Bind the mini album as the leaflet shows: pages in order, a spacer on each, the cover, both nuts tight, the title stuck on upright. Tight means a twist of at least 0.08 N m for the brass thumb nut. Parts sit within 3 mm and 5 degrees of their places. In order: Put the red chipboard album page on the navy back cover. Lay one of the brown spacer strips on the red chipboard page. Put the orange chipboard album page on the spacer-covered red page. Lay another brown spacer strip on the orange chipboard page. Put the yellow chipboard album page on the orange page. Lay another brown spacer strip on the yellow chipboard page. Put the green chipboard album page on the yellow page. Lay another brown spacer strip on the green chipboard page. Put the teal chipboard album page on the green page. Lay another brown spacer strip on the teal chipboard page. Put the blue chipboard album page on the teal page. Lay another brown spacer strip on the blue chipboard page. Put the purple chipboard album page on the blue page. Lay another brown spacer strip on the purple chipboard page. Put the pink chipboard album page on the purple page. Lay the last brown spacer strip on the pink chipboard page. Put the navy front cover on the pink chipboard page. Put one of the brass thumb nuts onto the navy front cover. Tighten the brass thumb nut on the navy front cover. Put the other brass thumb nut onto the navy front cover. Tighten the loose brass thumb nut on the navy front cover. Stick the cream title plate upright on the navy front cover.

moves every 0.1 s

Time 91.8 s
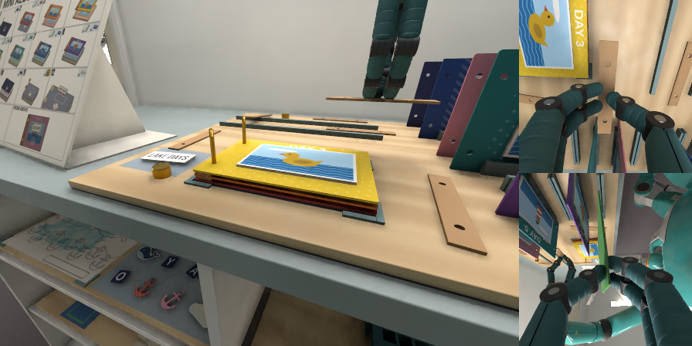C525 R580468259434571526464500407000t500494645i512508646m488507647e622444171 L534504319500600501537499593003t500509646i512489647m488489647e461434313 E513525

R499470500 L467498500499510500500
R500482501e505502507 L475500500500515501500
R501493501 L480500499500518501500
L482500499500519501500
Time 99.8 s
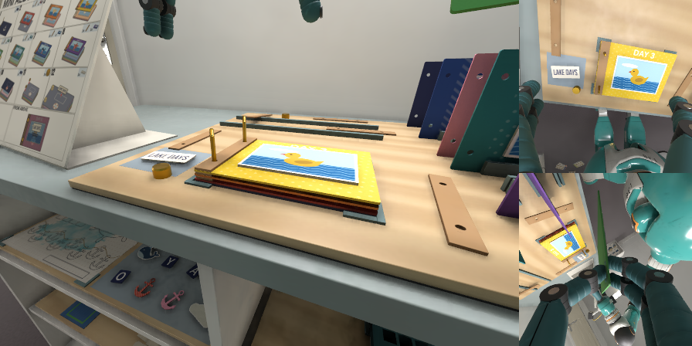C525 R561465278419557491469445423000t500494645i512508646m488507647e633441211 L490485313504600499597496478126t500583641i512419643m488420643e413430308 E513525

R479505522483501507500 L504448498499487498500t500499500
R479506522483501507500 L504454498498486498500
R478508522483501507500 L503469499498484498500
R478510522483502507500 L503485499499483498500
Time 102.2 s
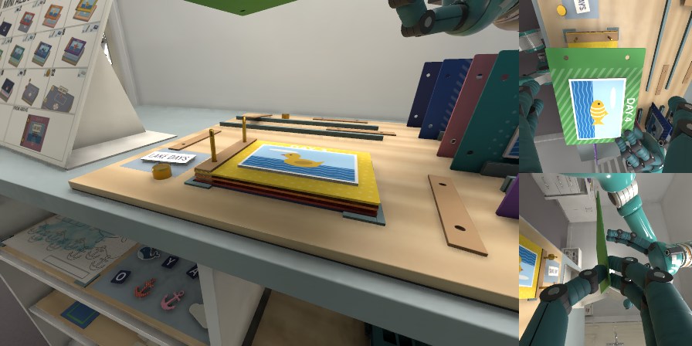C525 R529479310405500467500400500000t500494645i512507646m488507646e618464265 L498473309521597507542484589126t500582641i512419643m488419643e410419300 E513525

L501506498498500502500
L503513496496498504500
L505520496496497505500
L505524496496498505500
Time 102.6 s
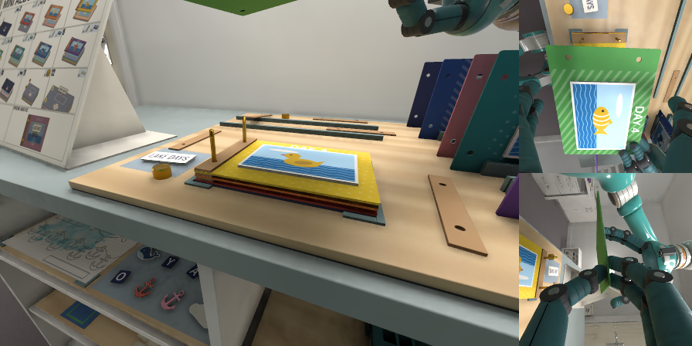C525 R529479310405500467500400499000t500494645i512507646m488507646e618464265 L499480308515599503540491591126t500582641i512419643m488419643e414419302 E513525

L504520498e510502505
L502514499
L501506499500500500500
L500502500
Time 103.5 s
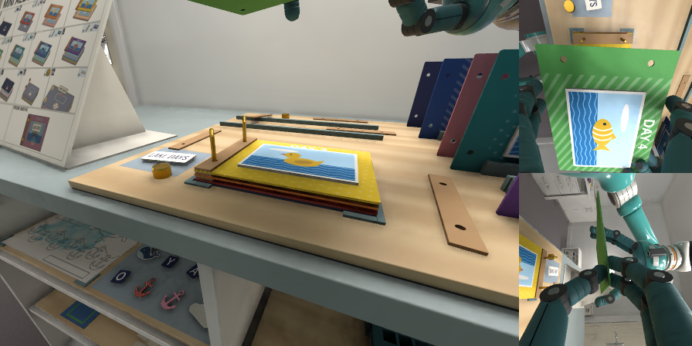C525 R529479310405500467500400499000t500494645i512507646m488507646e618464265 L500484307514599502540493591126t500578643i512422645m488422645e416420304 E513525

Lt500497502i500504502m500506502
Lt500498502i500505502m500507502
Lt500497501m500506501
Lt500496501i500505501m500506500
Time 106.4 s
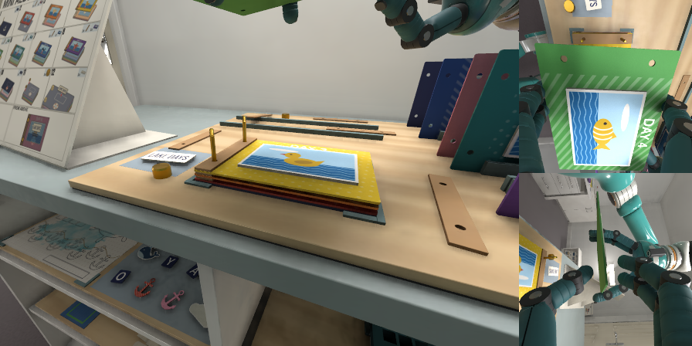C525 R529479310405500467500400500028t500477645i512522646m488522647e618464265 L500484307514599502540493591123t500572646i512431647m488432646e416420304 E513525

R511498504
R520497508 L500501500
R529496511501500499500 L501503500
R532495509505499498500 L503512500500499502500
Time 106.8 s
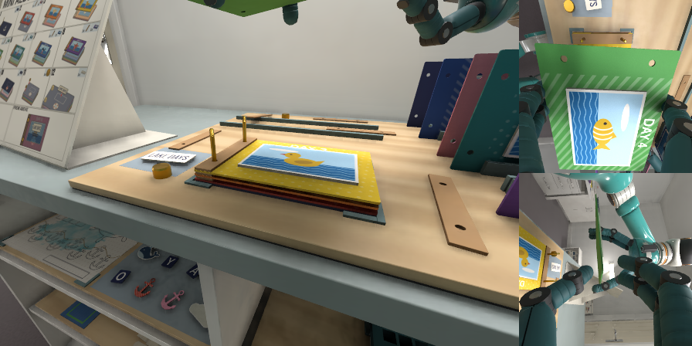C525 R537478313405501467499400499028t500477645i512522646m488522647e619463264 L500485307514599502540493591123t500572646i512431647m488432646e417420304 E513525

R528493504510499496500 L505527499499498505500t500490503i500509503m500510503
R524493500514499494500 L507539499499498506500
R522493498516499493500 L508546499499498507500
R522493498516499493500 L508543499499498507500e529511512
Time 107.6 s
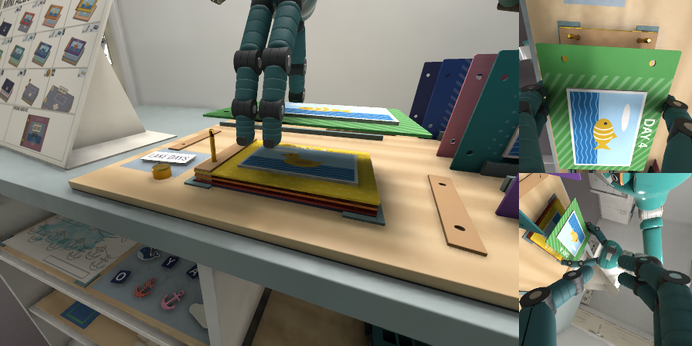C525 R556473313409529471484410460028t500477645i512522646m488522647e623454256 L504510306499600500536500593124t500572646i512431647m488432647e433428312 E513525

hold
hold
R500500500
hold
L497501501500500499500
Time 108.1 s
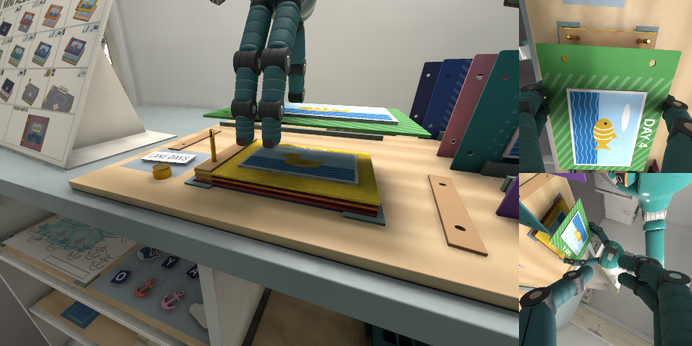C525 R557473312409531472482411458028t500477645i512522646m488522647e623453256 L504510307500600500536500593124t500572646i512431647m488432647e433428312 E513525

L492504502
L490506503500500498500
L490505504
L493504503
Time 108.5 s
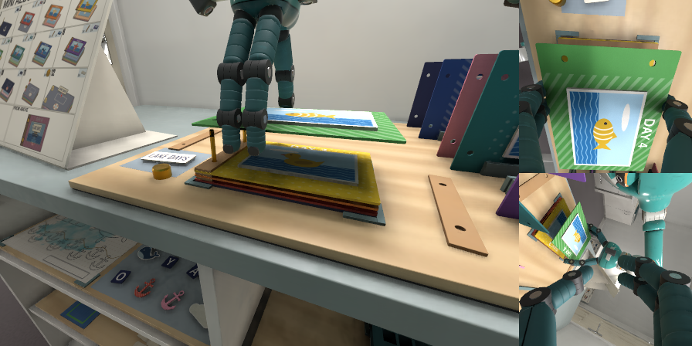C525 R557473312409531472482411458028t500477645i512522646m488522647e623453256 L501512308502600500536499593124t500572646i512431647m488432647e428429312 E513525

L497503501
L500504500
L500505500
L500509500
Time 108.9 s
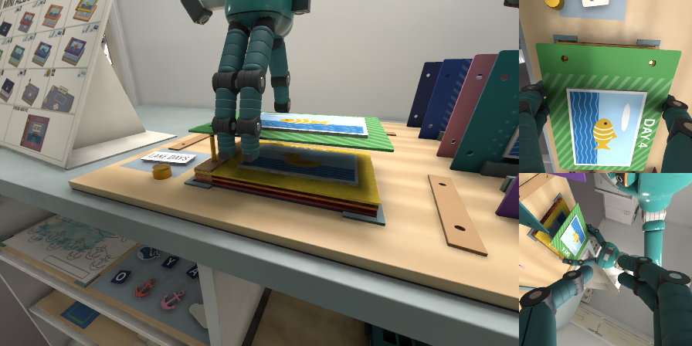C525 R557473312409531472482411458028t500477645i512522646m488522647e623453256 L500514308502600500536499593124t500572646i512431647m488432647e428430312 E513525

L500514500
L500518500
L500519500
L500514500
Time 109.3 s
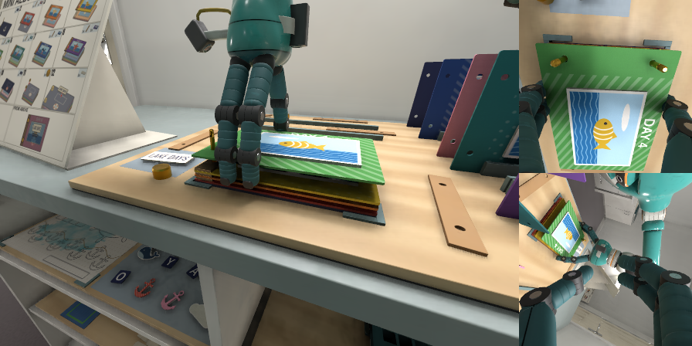C525 R557473312409531472482411458028t500477645i512522646m488522647e623453256 L500521308502600500536500593124t500572646i512431647m488432647e429434314 E513525

L500507500
hold
hold
hold
Lt500495501i500504501m500505501
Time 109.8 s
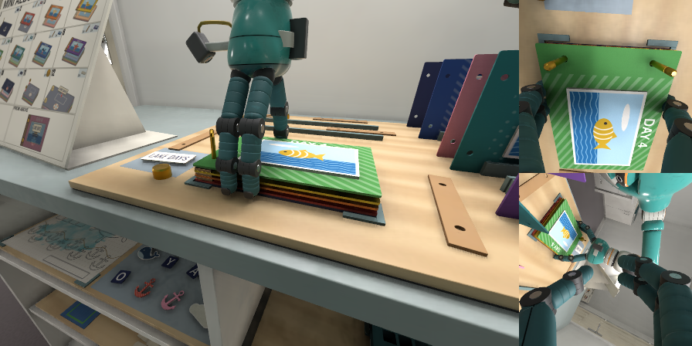C525 R557473312409531472482411458028t500477645i512522646m488522647e623453256 L500523308502600500536499593124t500573646i512431647m488432647e429435315 E513525

Lt500501500i500500501m500500501
Lt500501500i500498500m500498500
Lt500502500i500498500m500497500
Lt500503499i500497499m500497500
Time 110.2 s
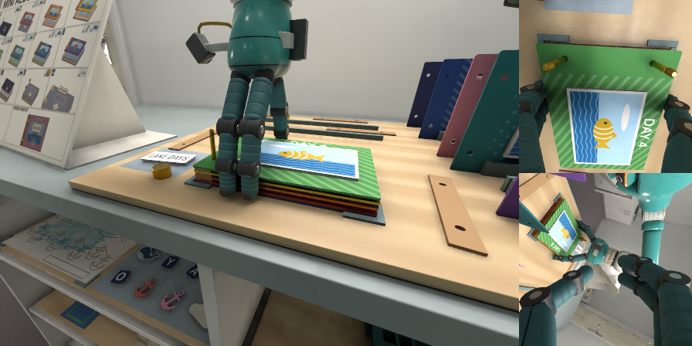C525 R557473312409531472482411458028t500477645i512522646m488522647e623453256 L500523308502600500536499593126t500576645i512428647m488428646e429435315 E513525

Lt500507497i500493497m500492497
Lt500505497i500493497m500493497
hold
hold
hold
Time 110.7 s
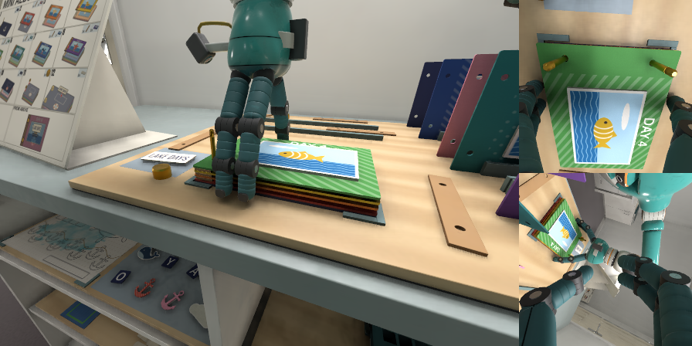C525 R557473312409531472482411458028t500477645i512522646m488522647e623453256 L500523308502600500536499593126t500581642i512422644m488421644e429435315 E513525

Li500499499
hold
L500496500
L500491500
L500480500
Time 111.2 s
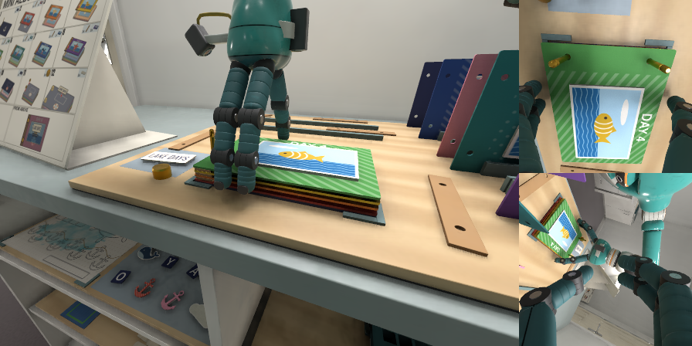C525 R557473312409531472482411458028t500477645i512522646m488522647e623453256 L500520308502600500536499593126t500581642i512421643m488421644e429434314 E513525

L500465500e493481491
L500460500e492478489
L500467500
L500480500
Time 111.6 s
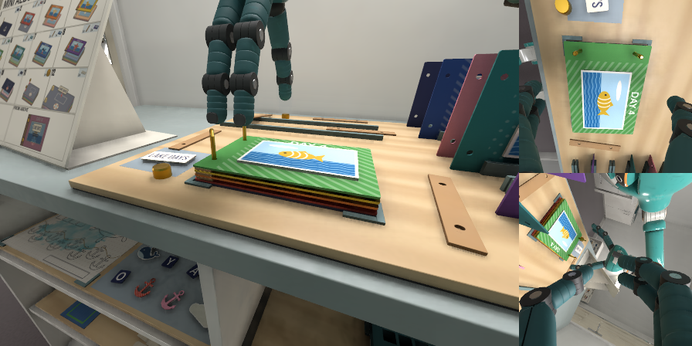C525 R557473312409531472482411458028t500477645i512522646m488522647e623453256 L500505308502600500536499593126t500581642i512421643m488421644e426426310 E513525

L500491500
hold
hold
hold
L497501509t500490503i500507503m500507503
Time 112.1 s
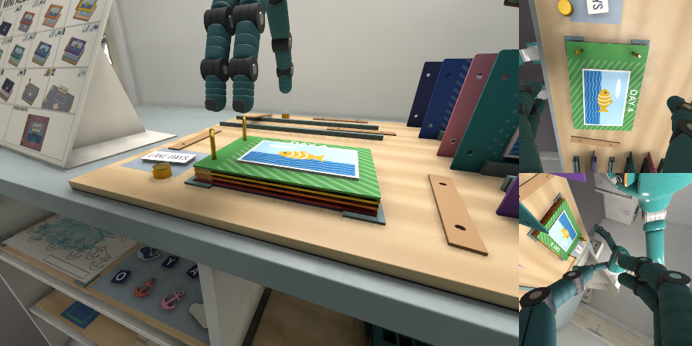C525 R557473312409531472482411458028t500477645i512522646m488522647e623453256 L500504308502600500536499593126t500581642i512421643m488421644e426425310 E513525

L492501520t500486503i500511503m500510503
L487500534t500489503m500510503
L484500542t500496501i500511501m500512501
L486501536i500513500m500512500
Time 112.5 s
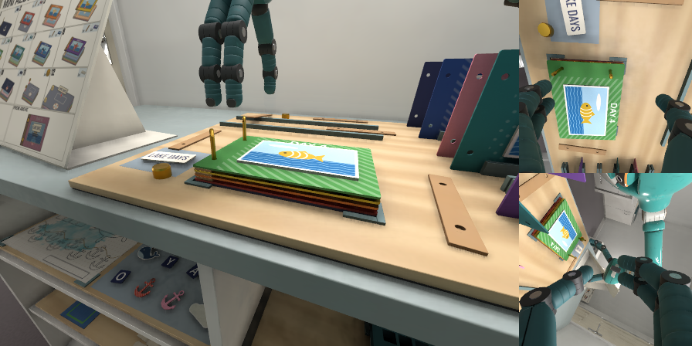C525 R557473312409531472482411458028t500477645i512522646m488522647e623453256 L495504321502600500536500593119t500569645i512433646m488433647e421429310 E513525

L490500525t500497500i500513500m500511500
L495500513t500491500i500512500m500511500
Lt500490500i500513500m500512500
Lt500490500i500513500m500511500
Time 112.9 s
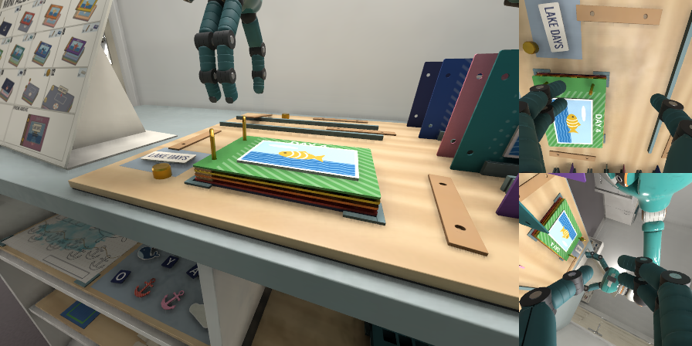C525 R557473312409531472482411458028t500477645i512522646m488522647e623453256 L492504328502600500536500593095t500561646i512449646m488448647e419431311 E513525

Lt500492500i500512500m500511500
Lt500492500i500512500m500512500
Lt500491500i500512500m500512500
Lt500490500i500512500m500512500
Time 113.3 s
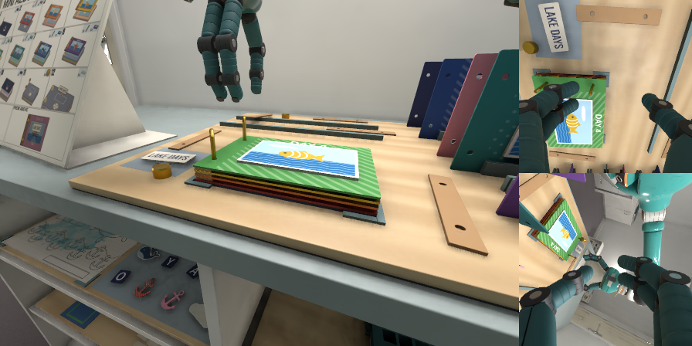C525 R557473312409531472482411458028t500477645i512522646m488522647e623453256 L492504328502600500536499593070t500551646i512464646m488462647e419431310 E513525

Lt500490500i500512500m500512500
Lt500490500i500512500m500512500 B500500493
Lt500489500i500512500m500513500 B500500480
Lt500488500i500505500m500507500 B501500464
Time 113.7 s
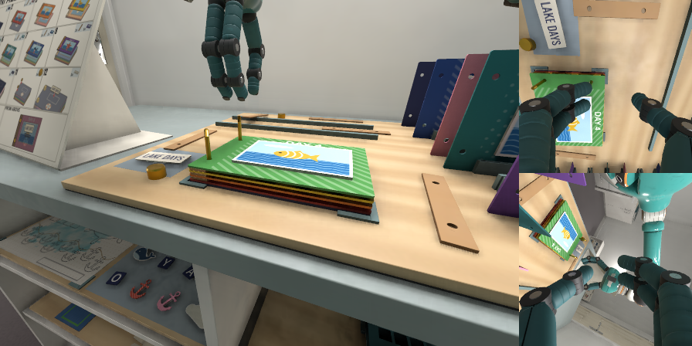C525 R557473312409531472482411458028t500477645i512522646m488522647e624453256 L493504328502600500536499593044t500538646i512478647m488476647e419430310 E513525

Lt500488500i500505500m500506500 B501499450
Lt500487500m500504500 B501499439
L500500500i500501500m500501500 B501500433
Lt500497499i500504499m500504499 B501500431
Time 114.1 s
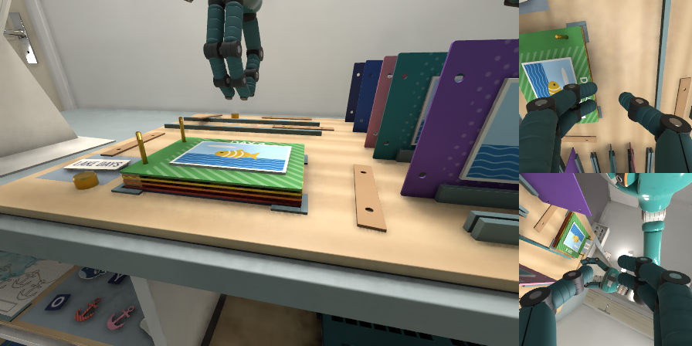C525 R557473312409531472482411458028t500477645i512522646m488522647e623453256 L492504328502600500536500593024t500523646i512482647m488482647e419430310 E513525

Lt500497500i500501500m500501500 B501500433
Lt500497499i500501500m500502499 B501499439
Lt500494498i500502499m500503499 B501499449
Lt500499500i500499500m500499500 B501500464
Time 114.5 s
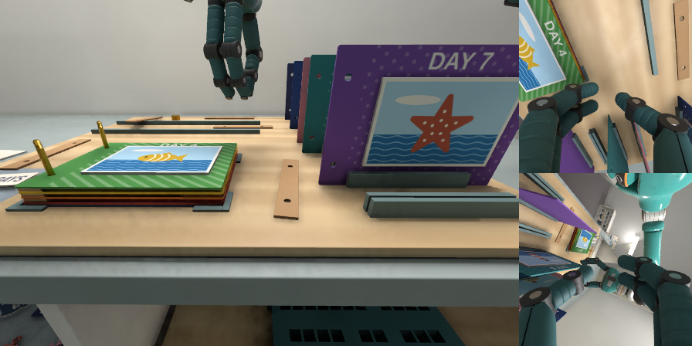C525 R557473312409531472482411458028t500477645i512522646m488522647e623453256 L492504328502600500536500593018t500519645i512484646m488484646e419431310 E513525

Lt500498500i500502500m500501500 B501500480
Lt500497499i500503499m500502499
Lt500500501i500499501m500499501
Lt500501501m500498501
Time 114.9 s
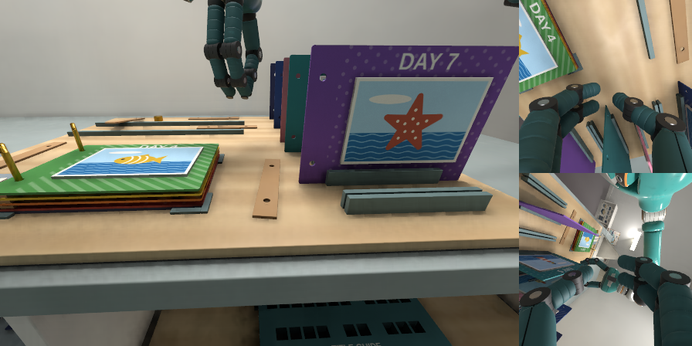C525 R557473312409531472482411458028t500477645i512522646m488522647e623453256 L492504328502600500536499593014t500517644i512486646m488485646e419430310 E513525

Li500497501
hold
hold
R500500501503499499500 L496500510
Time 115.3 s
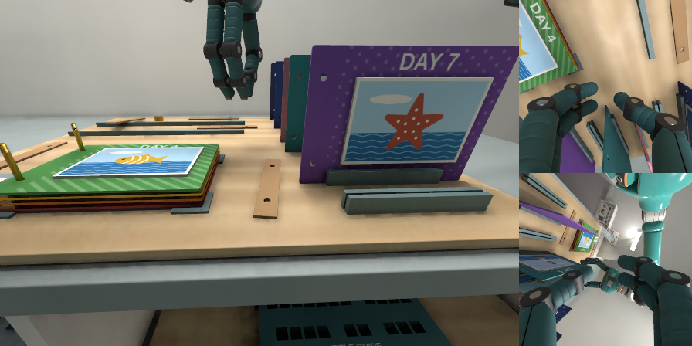C525 R557473312409531472482411458028t500477645i512522646m488522647e623453256 L492504328502600500536499593018t500518646i512483647m488483647e419431310 E513525

R500500502507497499500 L492500522
R501500504511495498500 L487500535
R501501506514494497500 L483500545
R501501506516494497500 L481500550
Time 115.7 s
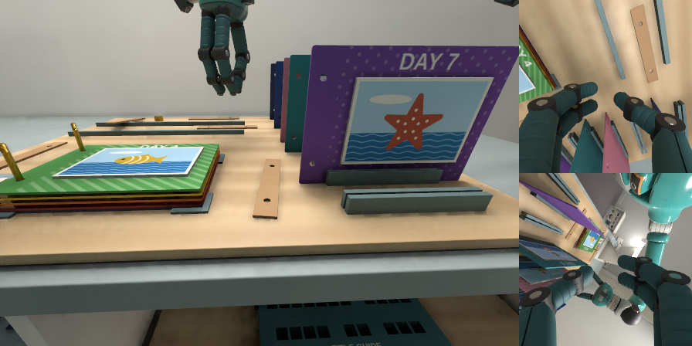C525 R558473314412539472483421441028t500477645i512522646m488522647e622453258 L486504345502600499536500593018t500518646i512483647m488483647e418434311 E513525

R501501506516494497500 L481500550
R501501506516494497500 L482500549
R501501506516494496500 L482500548e514508507
R501501506516494496500 L483500544501496501500
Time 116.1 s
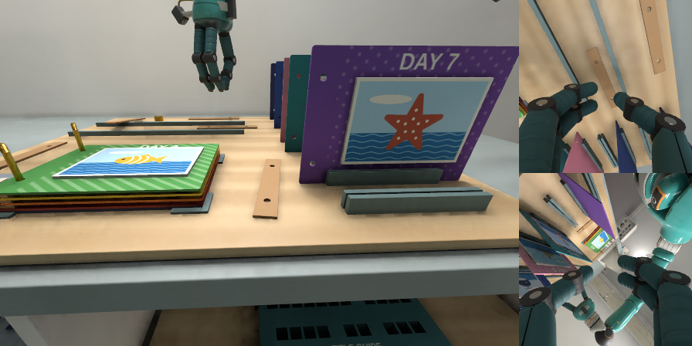C525 R558474317417550475486438423028t500477645i512522646m488522647e621452259 L479504366502600499535500594018t500518646i512483647m488483647e422438314 E513525

R500501505516493497500 L485499539501491501500
R501501505516493497500 L488500532501487501500
R501500505516494497500 L490500528501483501500
R501500505517494497500 L490500526501481501500
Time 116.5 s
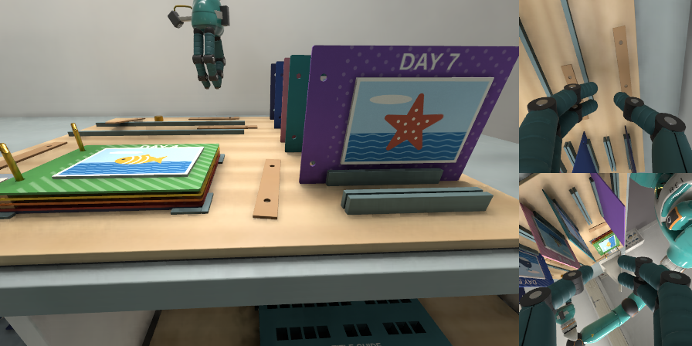C525 R559474319422559481492459409028t500477645i512522646m488522647e621450259 L474504380501600500515500599018t500518646i512483647m488483647e430442317 E513525

R501501505517494497500 L491500525501482501500
R501503506516494497500 L493500520500486501500
R501506506516494497500 L495500514500490501500
R501515506516494497500e503500496 L497500508501494501500
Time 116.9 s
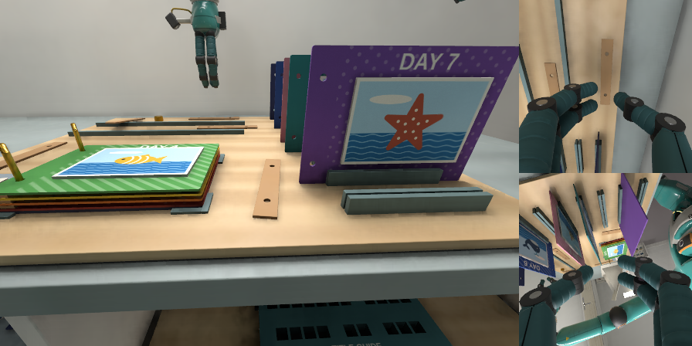C525 R559477322426567490499484401028t500477645i512522646m488522647e621450258 L471504387500600499496501600018t500518646i512483647m488483647e439447319 E513525

R501524505515494497500
R501524505512495497500
R501519504509497498500
R501510502
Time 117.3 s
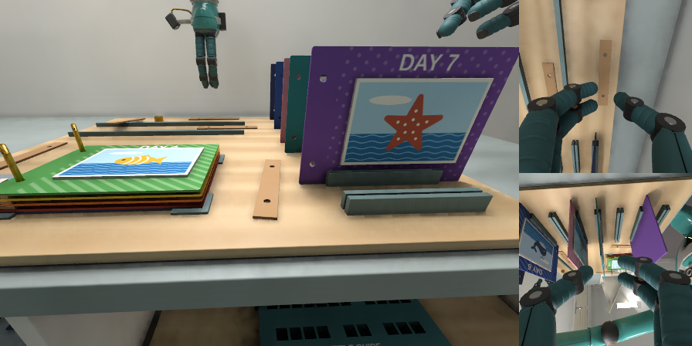C525 R559486324429571496505500400028t500477645i512522646m488522647e623452256 L471504388500600500495500600018t500518646i512483647m488483647e440447319 E513525

hold
R500500500500500500500
hold
R499501501 L500502500
R496504502 L500508499
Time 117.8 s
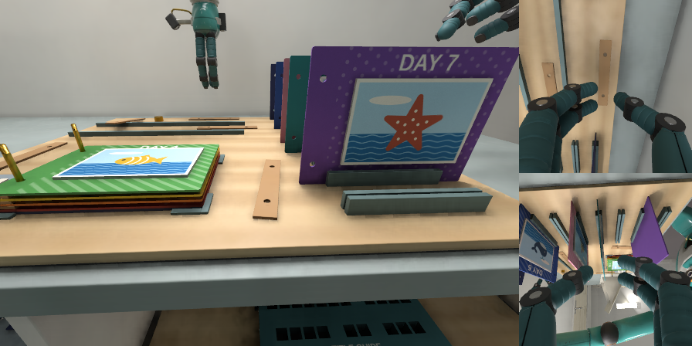C525 R559487325429571496505500400028t500477645i512522646m488522647e623453256 L471505388500600500495500600018t500518646i512483647m488483647e440447319 E513525

R491508502 L500517499
R486514503 L499528499
R482518503 L499536498499501499500
R481519502 L499533499
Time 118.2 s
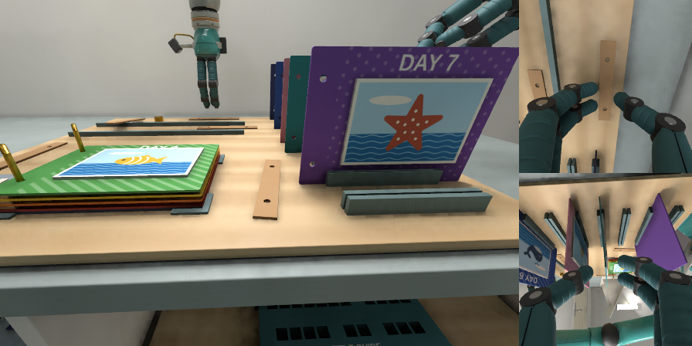C525 R553493326429571496505500400028t500477645i512522646m488522647e622455259 L470518387500600499495501600018t500518646i512483647m488483647e438452320 E513525

R483517500 L500525499500500500500
R487513499501500500500 L500515499
R491508499 L500507500
R495504499
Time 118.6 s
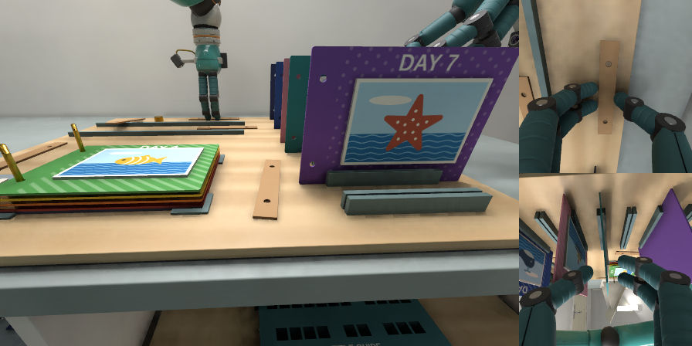C525 R548498326429571496505500400028t500477645i512522646m488522647e621458261 L470523387500600500495500600018t500518646i512483647m488483647e437455320 E513525

hold
L500501500
hold
hold
hold
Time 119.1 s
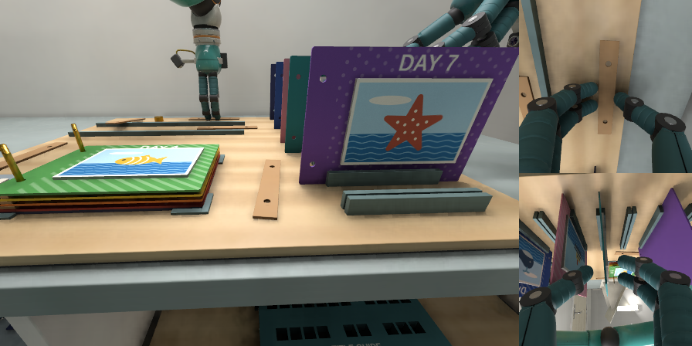C525 R548498325429571497505500400028t500477645i512522646m488522647e621458261 L470523387500600500495500600018t500518646i512483647m488483647e437455320 E513525

hold
Lm500499500
hold
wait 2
L500502500
